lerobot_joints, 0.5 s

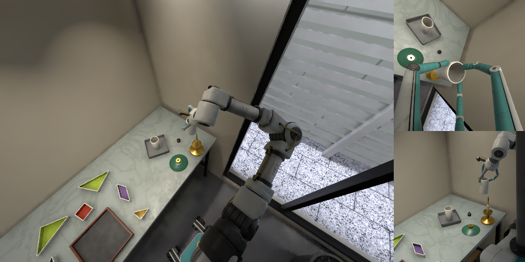R joints -10 104 52 115 -96 92 -64, 524 -418 346, 58 -26 -77, -1 -95 31, 45, tips 0 -35 199, 12 7 195, -33 20 200. Torso joints 260. Base. Camera 129 -62 975, 41 -42 -81, -72 -70 0
{"j1.pos": -10.3, "j2.pos": 104.2, "j3.pos": 51.5, "j4.pos": 114.8, "j5.pos": -96.1, "j6.pos": 92.4, "j7.pos": -64.2, "grip.pos": 26, "thumb_x.pos": 0.0, "thumb_y.pos": -34.6, "thumb_z.pos": 198.8, "index_x.pos": 12.2, "index_y.pos": 7.0, "index_z.pos": 195.4, "middle_x.pos": -32.8, "middle_y.pos": 20.4, "middle_z.pos": 199.8, "t1.pos": 260.2, "forward.pos": 0.0, "left.pos": 0.0, "turn_left.pos": 0.0}

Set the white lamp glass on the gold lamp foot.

{"j1.pos": -11.3, "j2.pos": 93.2, "j3.pos": 44.3, "j4.pos": 123.6, "j5.pos": -107.9, "j6.pos": 91.7, "j7.pos": -59.9, "grip.pos": 17, "thumb_x.pos": 0.0, "thumb_y.pos": -19.5, "thumb_z.pos": 196.0, "index_x.pos": 12.8, "index_y.pos": 7.6, "index_z.pos": 195.4, "middle_x.pos": -17.1, "middle_y.pos": -0.3, "middle_z.pos": 194.6, "t1.pos": 260.1, "forward.pos": -0.1, "left.pos": -0.2, "turn_left.pos": 0.0}
